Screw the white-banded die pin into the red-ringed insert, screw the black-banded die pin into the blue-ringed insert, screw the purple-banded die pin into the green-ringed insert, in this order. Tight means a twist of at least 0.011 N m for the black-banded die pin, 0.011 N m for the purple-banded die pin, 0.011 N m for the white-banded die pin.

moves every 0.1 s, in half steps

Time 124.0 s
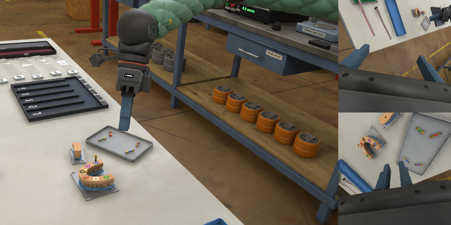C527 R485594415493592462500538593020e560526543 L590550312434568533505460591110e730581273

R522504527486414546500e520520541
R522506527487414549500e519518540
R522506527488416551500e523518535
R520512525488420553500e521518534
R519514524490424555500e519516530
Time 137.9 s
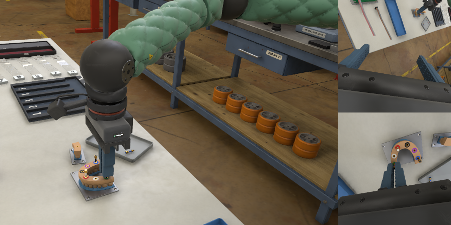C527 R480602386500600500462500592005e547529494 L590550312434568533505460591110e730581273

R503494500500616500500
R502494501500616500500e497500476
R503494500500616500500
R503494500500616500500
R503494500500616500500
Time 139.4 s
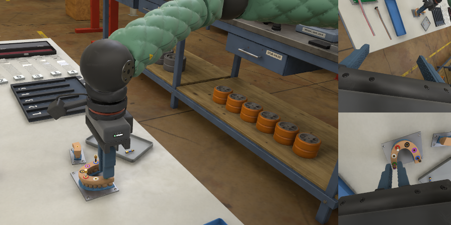C527 R480602386500600500453500588013e547529494 L590550312434568533505460591110e730581273

R503496500500382500500
R503496500500382500500e498506477
R503496500500382500500
R503494500500382500500
R503496500500382500500
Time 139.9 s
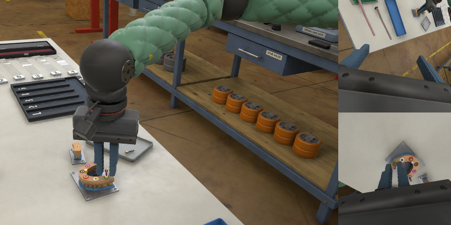C527 R480602386500600500400500492013e547529494 L590550312434568533505460591110e730581273

R502496501499384502500
R503496500499384502500e499506480
R504496501500384500500
R504496501500384500500
R503496500500382500500
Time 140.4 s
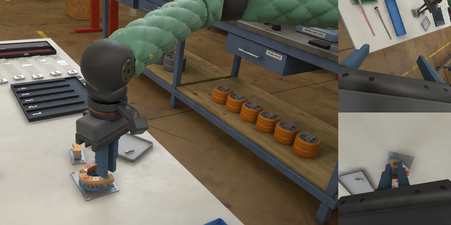C527 R480602386500600499457499410013e547530495 L590550312434568533505460591110e730581273

R503496500500382500500
R503496500502384501500e498506475
R503496500502382501497
R503494500500380500500
R503496500500390500500
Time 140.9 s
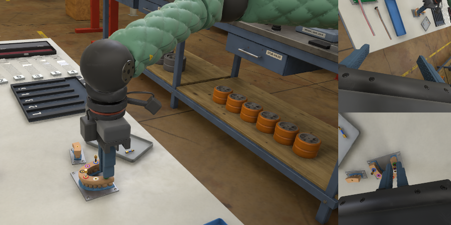C527 R480602386500600500556500417010e547530494 L590550312434568533505460591110e730581273

R502496501500430500497
R503496500500472500500
R503496500500496500497
hold
hold
R503496500500500500506
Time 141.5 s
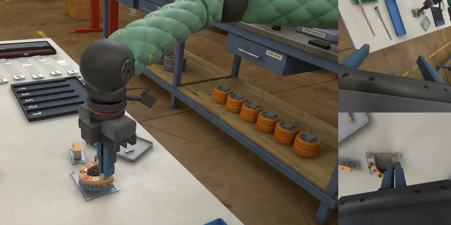C527 R480602386500600500572500431005e547531494 L590550312434568533505460591110e730581273

hold
hold
R503496500499546502500e499502480
R503496500499594502500
R502496501500618500500
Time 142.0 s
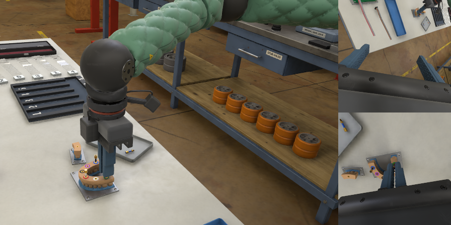C527 R480602386500600499557500418005e547530495 L590550312434568533505460591110e730581273

R502496501501616498500
R503496500500618500500
R503496500500618500500e498500477
R503496500500616500500
R502496501500618500500
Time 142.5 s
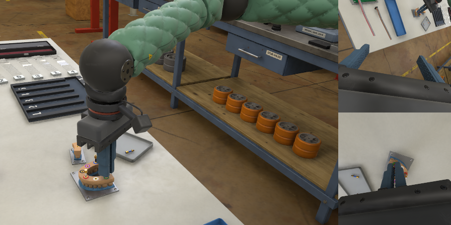C527 R480602386500600500448500415005e547530494 L590550312434568533505460591110e730581273

R502496501502616501500
R503496503500616500500
R504496501500616500500
R504496501500618500500e498502477 Le492502503
R503496500502618501500
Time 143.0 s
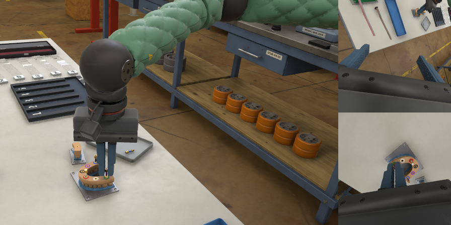C527 R480602386500600499400500502005e547530495 L590550312434568533505460591110e730581273

R503496500500618500500
R503496500500616500500
R503496503500620500500
R503496503500618500500e497502476
R504496501500618500500
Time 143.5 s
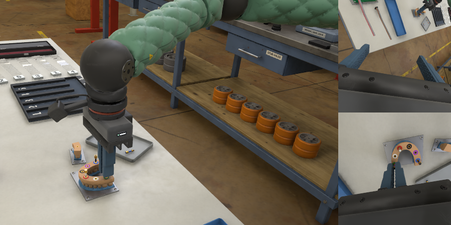C527 R480602386500600499452501588005e547529495 L590550312434568533505460591110e730581273

R504496501501616498500
R503496500501616498500
R503496500500620500500
R503496500502618501500e498500477
R504496501500616500500
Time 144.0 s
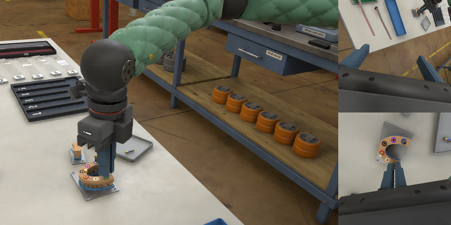C527 R480602386499600500552501585005e547528494 L590550312434568533505460591110e730581273

R503496500500600500510
R503496500500522500508
R504494501500440500500
R503494503500392500500
R502496501500384500500e498506477
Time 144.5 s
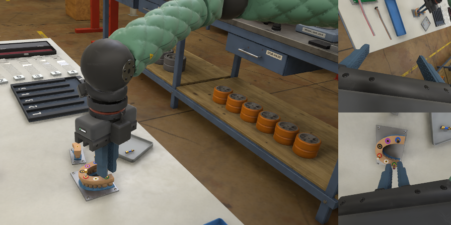C527 R480602386500600499552501586013e547529495 L590550312434568533505460591110e730581273

R503496500502384501500
R504494498502384501500
R503496500500382500500
R503496500500384500500
R502496501500382500500e498506477
